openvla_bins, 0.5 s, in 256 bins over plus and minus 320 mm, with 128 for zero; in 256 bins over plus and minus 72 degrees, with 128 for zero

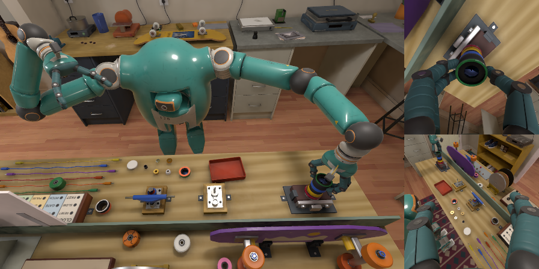R -359 -131 583, 68 73 2, -58 55 -60, 126, tips 0 -75 146, 12 74 147, -12 74 147. L 414 159 643, 5 66 75, -65 -55 53, 43, tips 0 31 145, 12 -29 146, -12 -29 147. Base. Camera 1543, -4 -67 -74

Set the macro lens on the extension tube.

128 128 128 128 128 128 255 128 128 128 128 128 128 128 128 128 129 128 128 127 121 121 109 128 136 129 128 122 129 128 122 129 128 128 128
